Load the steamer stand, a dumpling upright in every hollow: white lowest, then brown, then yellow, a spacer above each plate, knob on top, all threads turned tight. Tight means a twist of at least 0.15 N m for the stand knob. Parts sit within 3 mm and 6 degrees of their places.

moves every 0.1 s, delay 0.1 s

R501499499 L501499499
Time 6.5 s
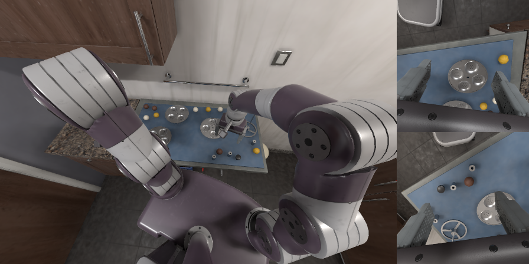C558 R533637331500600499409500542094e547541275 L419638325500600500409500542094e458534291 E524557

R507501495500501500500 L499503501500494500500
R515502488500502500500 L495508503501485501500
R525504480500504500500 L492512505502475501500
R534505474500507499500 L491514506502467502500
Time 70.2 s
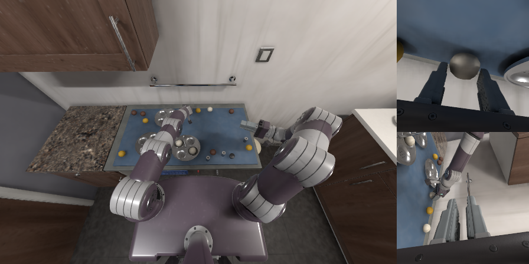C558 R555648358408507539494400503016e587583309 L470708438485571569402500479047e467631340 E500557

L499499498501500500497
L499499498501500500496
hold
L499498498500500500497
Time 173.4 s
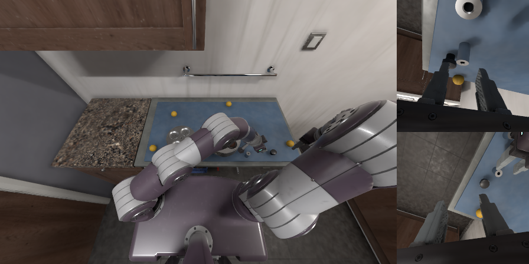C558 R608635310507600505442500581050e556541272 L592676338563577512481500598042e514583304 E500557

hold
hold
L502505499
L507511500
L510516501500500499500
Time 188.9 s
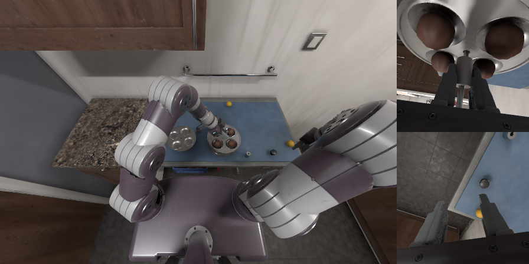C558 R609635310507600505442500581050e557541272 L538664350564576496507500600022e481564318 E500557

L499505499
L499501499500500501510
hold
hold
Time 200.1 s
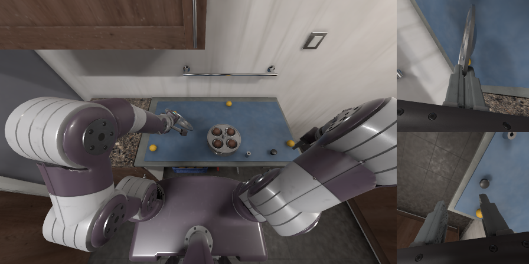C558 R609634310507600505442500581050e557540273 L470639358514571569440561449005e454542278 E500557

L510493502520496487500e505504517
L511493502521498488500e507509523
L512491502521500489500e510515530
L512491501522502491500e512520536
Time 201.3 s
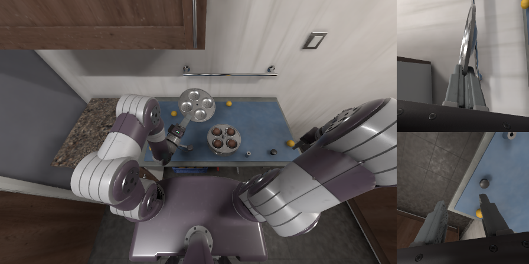C558 R609634310507600505442500581050e557540272 L490629358554483583482593531005e459571311 E500557

L518496495508522494500
L518497495505523496500
L519499494502523499500
L519501494498523502500
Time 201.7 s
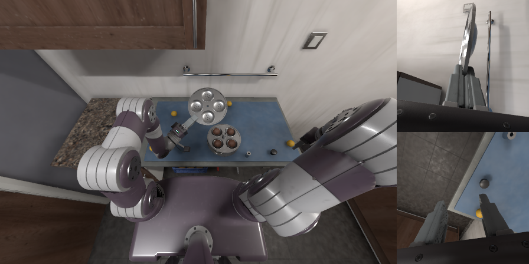C558 R609634310507600505442500581050e557540272 L499628355577473558501591541005e453576316 E500557

L519503494494523505500
L519504494492522507500
L519505494490522507500
L519507494487522506500
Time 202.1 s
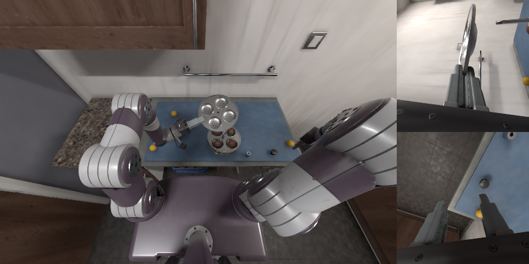C558 R609634310507600505442500581050e557540272 L507631352595487530505596527005e452572317 E500557

L518509494485519505500
L517510495485517505500
L515510495488514504500
L512509496491510503500
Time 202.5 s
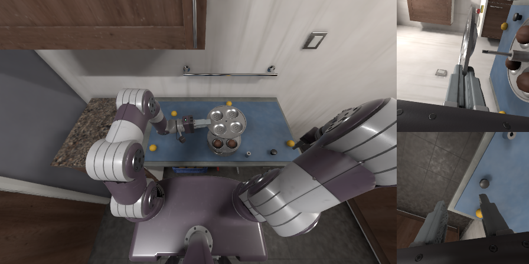C558 R609634310507600505442500581050e557540272 L516636350600499503501600503005e455573321 E500557

L507505497495505502500
L502501498
hold
hold
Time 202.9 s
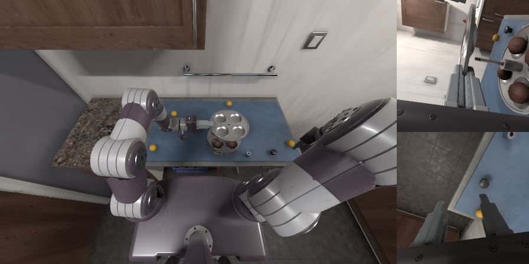C558 R609634310507600505442500581050e557540272 L517637350600501501499600500005e456574322 E500557

hold
L499499499500500499500
L499500500
L498505501500501499500
L497508501500502499500
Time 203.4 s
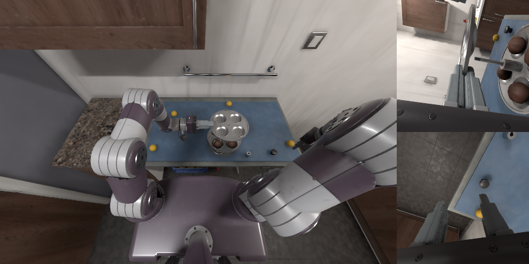C558 R609634310507600505442500581050e557540272 L517638350600500500500600500005e456575323 E500557

L498507500
L499505500
L499505499
L499505498
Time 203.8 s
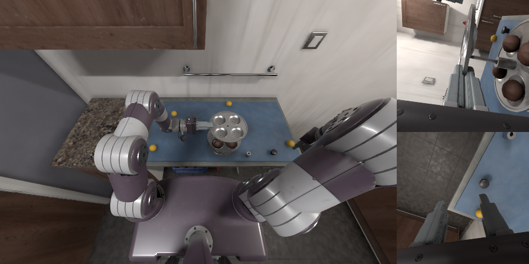C558 R609634310507600505442500581050e557540272 L517642350600500499500600500005e456578325 E500557

L499505499
L499504499
hold
hold
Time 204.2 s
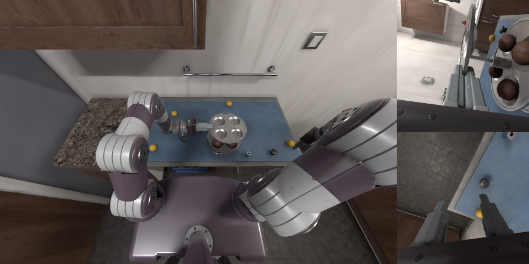C558 R609634310507600505442500581050e557540272 L516644350600500499500600500005e456580326 E500557

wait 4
L499498499
hold
hold
L499508498
L499517499
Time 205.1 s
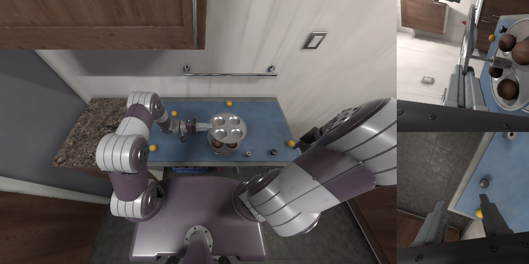C558 R609634310507600505442500581050e557540272 L516645350600500498500600500005e456581327 E500557

L499522499
L499524499
L499520499
L499513499
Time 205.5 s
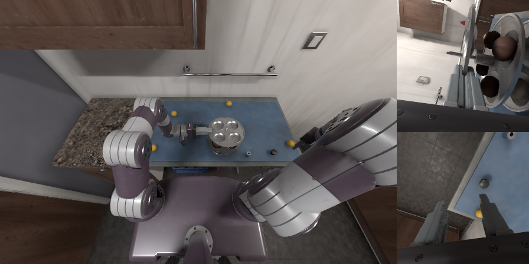C558 R609634310507600505442500581050e557540272 L516655350600500498500600500005e456590330 E500557

L499506499
L499502499501500500511
hold
hold
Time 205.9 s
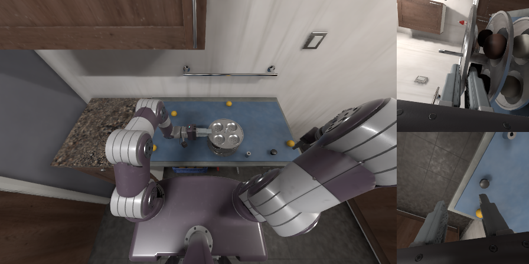C558 R609634310507600505442500581050e557540272 L516657350600500498500600500016e456592330 E500557

hold
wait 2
L488499500500496500500
L477499502501491501505
L472500507507486503500
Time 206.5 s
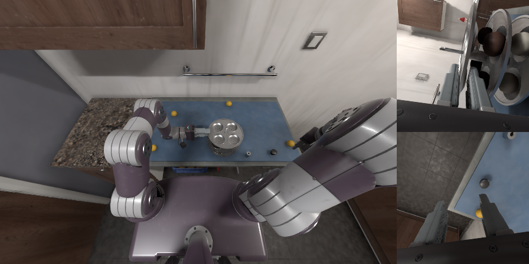C558 R609634310507600505442500581050e557540272 L511657351600501505499600501017e452591329 E500557

L472501512514482505508
L473502516519480507500
L476502519521478509506
L478502520523478511500
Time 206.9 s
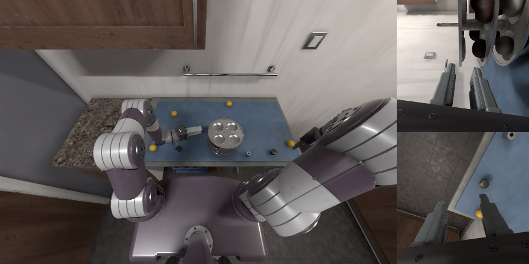C558 R609634310507600505442500581050e557540272 L499658359592505539483594529031e446588326 E500557

L480502520524478512505
L481502521524478514500
L483501520523478516505
L483502520519479519500
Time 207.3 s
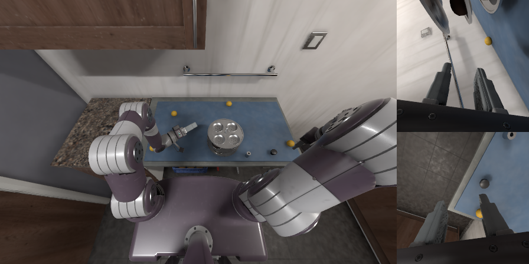C558 R609634310507600505442500581050e557540272 L491659368576504565455576547041e448589323 E500557

L484503519515480522507
L484503519511480525500
L483504519506481526507
L482505520501482527500
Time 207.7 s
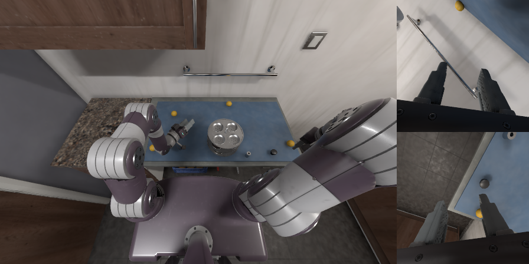C558 R609634310507600505442500581050e557540272 L483662378546517587416540537055e454585320 E500557

L481506520496483527503
L481507521490486525500
L480507522485488522500
L480508523480491517500
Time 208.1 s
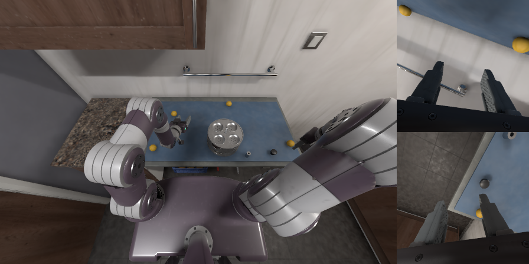C558 R609634310507600505442500581050e557540272 L475665386521539590402513517058e460575317 E500557

L480509523476494511500
L478508524474496508500
L478508524473496506500
L478508522472497505500
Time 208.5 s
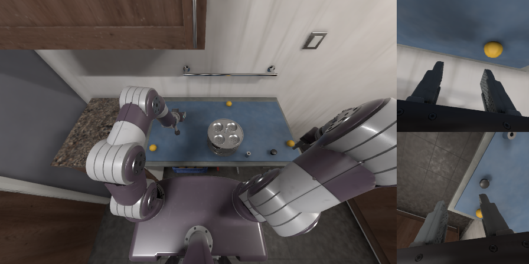C558 R609634310507600505442500581050e557540272 L466669397507572569400504507058e458569320 E500557

L480507520472498504500
L479506520474497503500
L479506520478498502500
L482505517483498502500
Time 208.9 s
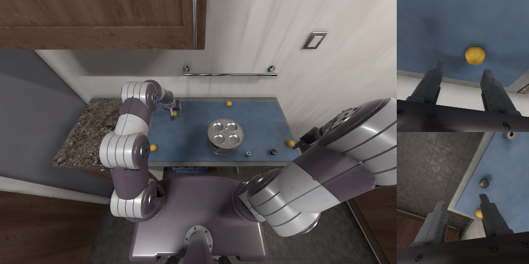C558 R609634310507600505442500581050e557540272 L457672407502593537400501503058e454576331 E500557

L486503513488498501500
L492501506493499500500
hold
hold
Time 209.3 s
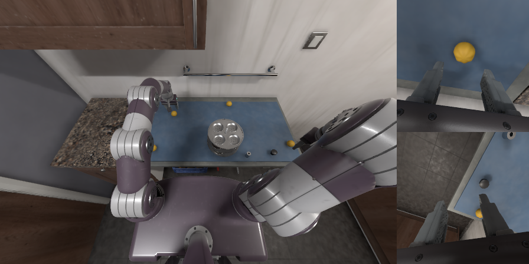C558 R609634309507600505442500581050e557540272 L453673411501597525400500501058e452583336 E500557

hold
hold
hold
L500500499
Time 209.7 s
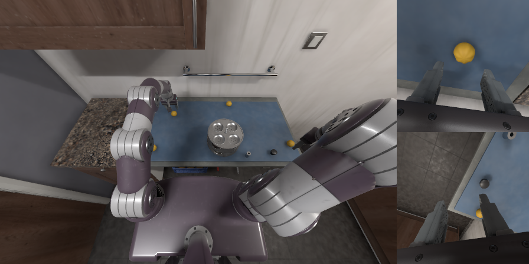C558 R609634310507600505442500581050e557540272 L453673411501597526400500501058e452583336 E500557

L500500499
hold
hold
L499506501500500500497
L499513502500500501496
